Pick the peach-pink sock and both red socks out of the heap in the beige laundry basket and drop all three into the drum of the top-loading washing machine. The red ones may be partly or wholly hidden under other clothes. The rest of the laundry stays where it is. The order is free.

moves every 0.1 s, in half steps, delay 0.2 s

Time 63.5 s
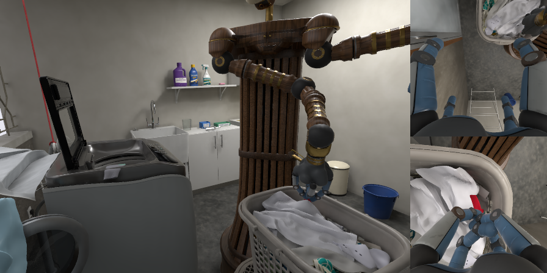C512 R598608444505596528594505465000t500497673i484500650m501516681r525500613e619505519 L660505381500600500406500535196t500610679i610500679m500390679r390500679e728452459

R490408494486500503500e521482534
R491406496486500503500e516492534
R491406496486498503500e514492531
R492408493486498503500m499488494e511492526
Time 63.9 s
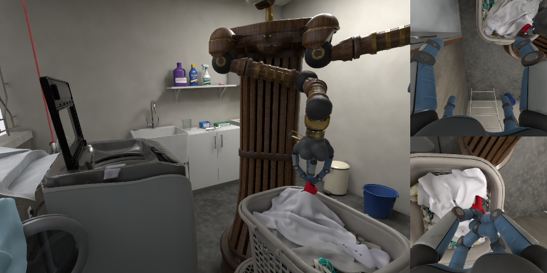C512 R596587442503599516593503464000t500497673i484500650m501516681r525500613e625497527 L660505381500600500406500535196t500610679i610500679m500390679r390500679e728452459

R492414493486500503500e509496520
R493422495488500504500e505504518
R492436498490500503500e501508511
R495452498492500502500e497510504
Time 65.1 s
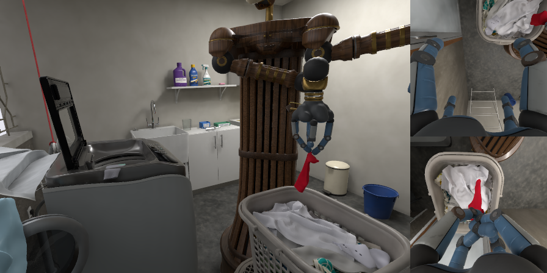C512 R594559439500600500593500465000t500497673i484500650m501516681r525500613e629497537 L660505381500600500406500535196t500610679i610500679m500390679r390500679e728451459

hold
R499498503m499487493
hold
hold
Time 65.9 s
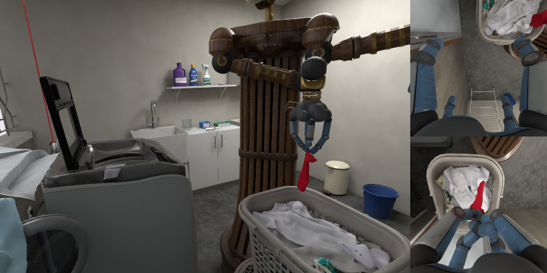C512 R591558440500600500594500465000t500497673i484500650m501516681r525500613e629497537 L660505381500600500406500535196t500610679i610500679m500390679r390500679e728451459

R417476536
R410476539e497488477
R406476541e494490472
R405474539e488498465
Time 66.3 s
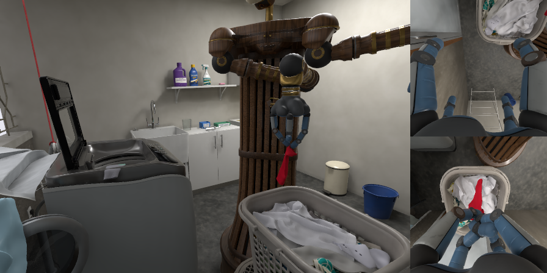C512 R574554447500600500594499465000t500497673i484500650m501516681r525500613e628497535 L660505381500600500406500535196t500610679i610500679m500390679r390500679e728451459

R404474540e485502460
R405476542e484502457
R406474541e481498451
R405474539e474500443
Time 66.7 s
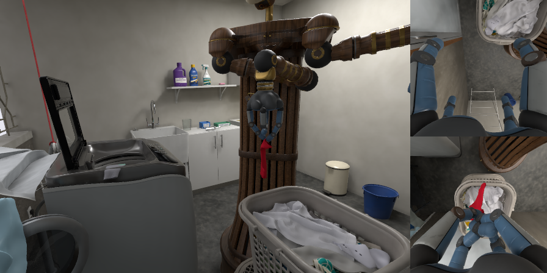C512 R553549456501600500594499465000t500497673i484500650m501516681r525500613e627496529 L660505381500600500406500535196t500610679i610500679m500390679r390500679e728452459

R405474539e469500437
R405474542e464498433
R405474542e460496430
R404476540e462468425
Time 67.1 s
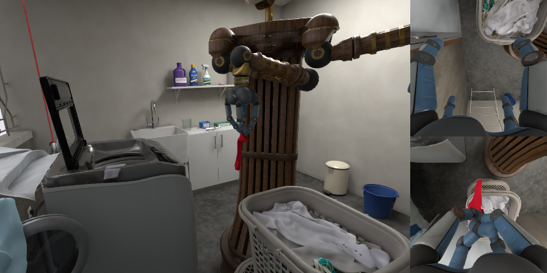C512 R533543464501600500594499465000t500497673i484500650m501516681r525500613e621495516 L660505381500600500406500535196t500610679i610500679m500390679r390500679e728452459

R404476540e463416418
R406474541e458392418
R406474541501500502500e444420421
R405474542e430464424
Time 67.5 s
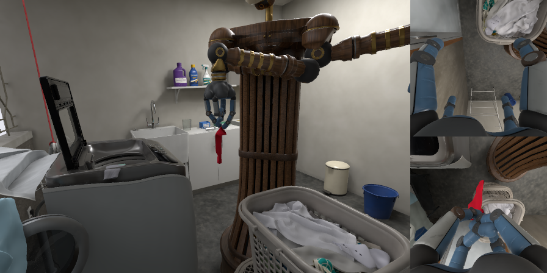C512 R512538473501600500594499465000t500497673i484500650m501516681r525500613e612486498 L660505381500600500406500535196t500610679i610500679m500390679r390500679e728452459

R404476540
R404480540
R405482542
R403484543
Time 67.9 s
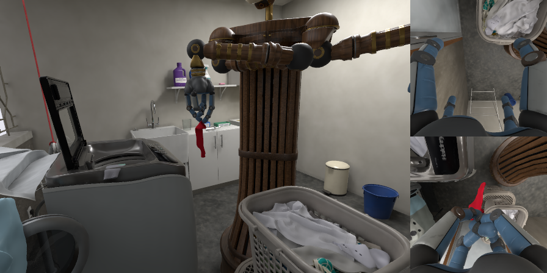C512 R494533480501600500594499465000t500497673i484500650m501516681r525500613e595473480 L660505381500600500406500535196t500610679i610500679m500390679r390500679e728451459

R403486543
R403490543
R403492543e391498458
R403494543e389502467
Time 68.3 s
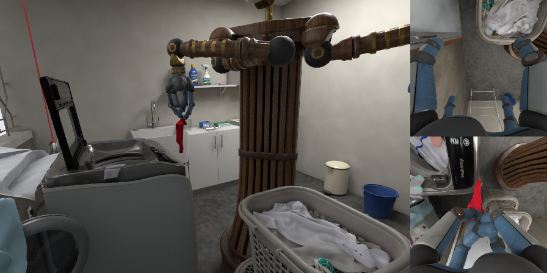C512 R470529490501600500594499465000t500497673i484500650m501516681r525500613e571469465 L660505381500600500406500535196t500610679i610500679m500390679r390500679e728451459

R402496541e388500474
R402500541e386496482
R403502543e390498489
R405498542e391496495
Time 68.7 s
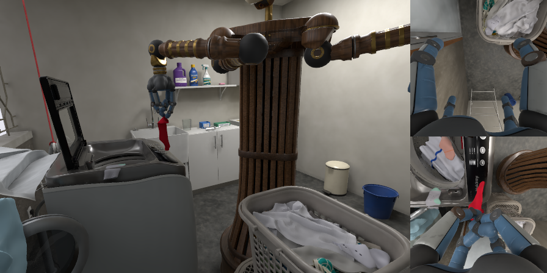C512 R448528499501600500594499465000t500497673i484500650m501516681r525500613e544467457 L660505381500600500406500535196t500610679i610500679m500390679r390500679e728451459

R405498542e393502503
R405500542
R405500542
R405502542
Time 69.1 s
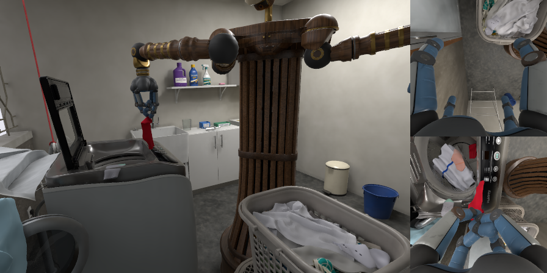C512 R427528508501600500594499465000t500497673i484500650m501516681r525500613e517466455 L660505381500600500406500535196t500610679i610500679m500390679r390500679e728452459

R405508542
R406516541
R412532538
R420546534
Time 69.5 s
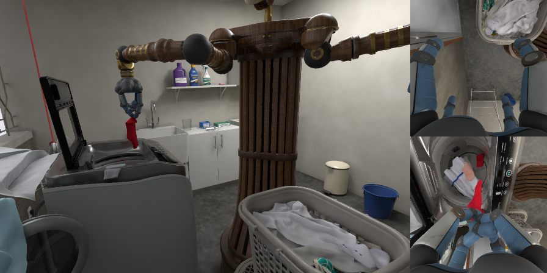C512 R405529516501600500594499465000t500497673i484500650m501516681r525500613e494465460 L660505381500600500406500535196t500610679i610500679m500390679r390500679e728452459

R439560526e449538523
R454570520e463544520
R469578514e478548514
R480582509e488546511
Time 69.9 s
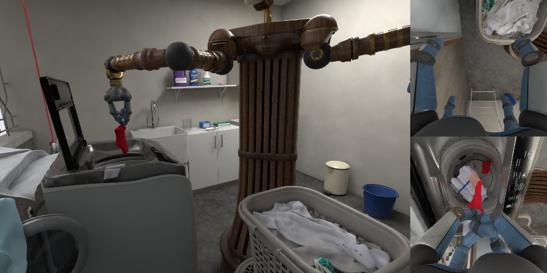C512 R389541523501600500594499465000t500497673i484500650m501516681r525500613e477470466 L660505382500600500406500535196t500610679i610500679m500390679r390500679e728453459

R489590506e498554508
R493586504
R496588505
R497584504
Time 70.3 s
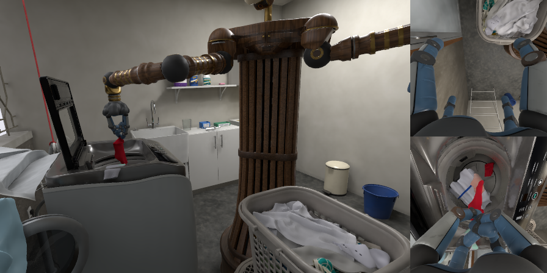C512 R385559525501600500594499465000t500497673i484500650m501516681r525500613e472480470 L660505381500600500406500535196t500610679i610500679m500390679r390500679e728452459

R497576504
R497566504
R497552504
R499536503
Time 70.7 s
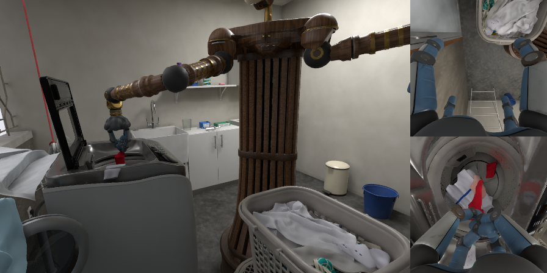C512 R384577525501600500594499465000t500497673i484500650m501516681r525500613e471489472 L660505381500600500406500535196t500610679i610500679m500390679r390500679e728452459

R499518503
hold
hold
hold
